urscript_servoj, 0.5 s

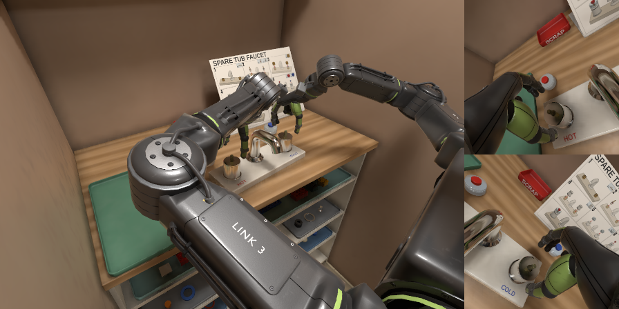R joints 90 60 -71 109 68 -83 47, 515 -270 118, 0 -1 -100, 100 0 0, 69, tips 15 5 125, 24 89 126, 6 89 125, -10 40 66, -21 39 60. L joints 107 9 -92 86 70 -84 78, 536 -44 122, 0 0 -100, -100 -1 0, 69, tips 15 -5 125, 24 -89 125, 6 -89 126, -10 -40 66, -21 -39 59. Torso joints 307. Base. Camera 111 354 505, 60 -56 -57, -69 -72 -1
servoj([1.5752, 1.0401, -1.2418, 1.9014, 1.1947, -1.4556, 0.8226]) # right
rq_move(72) # right
set_thumb([0.015, 0.005, 0.125]) # right
set_index([0.024, 0.089, 0.126]) # right
set_middle([0.006, 0.089, 0.125]) # right
set_ring([-0.010, 0.040, 0.066]) # right
set_little([-0.021, 0.039, 0.060]) # right
servoj([1.8606, 0.1637, -1.6084, 1.4993, 1.2257, -1.4608, 1.3660]) # left
rq_move(72) # left
set_thumb([0.015, -0.005, 0.125]) # left
set_index([0.024, -0.089, 0.125]) # left
set_middle([0.006, -0.089, 0.126]) # left
set_ring([-0.010, -0.040, 0.066]) # left
set_little([-0.021, -0.039, 0.059]) # left
set_torso([0.307])
set_base([0.000, 0.000, 0.0000])

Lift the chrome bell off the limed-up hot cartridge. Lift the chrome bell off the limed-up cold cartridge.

servoj([1.5494, 1.0443, -1.2486, 1.9057, 1.1797, -1.4332, 0.8271]) # right
rq_move(95) # right
set_thumb([0.015, 0.014, 0.125]) # right
set_index([0.023, 0.085, 0.126]) # right
set_middle([0.006, 0.084, 0.125]) # right
set_ring([-0.010, 0.040, 0.064]) # right
set_little([-0.021, 0.039, 0.058]) # right
servoj([1.8376, 0.1655, -1.6204, 1.5096, 1.2031, -1.4490, 1.3803]) # left
rq_move(94) # left
set_thumb([0.015, -0.013, 0.125]) # left
set_index([0.024, -0.085, 0.125]) # left
set_middle([0.006, -0.085, 0.125]) # left
set_ring([-0.010, -0.040, 0.064]) # left
set_little([-0.021, -0.039, 0.058]) # left
set_base([0.000, 0.000, 0.0003])
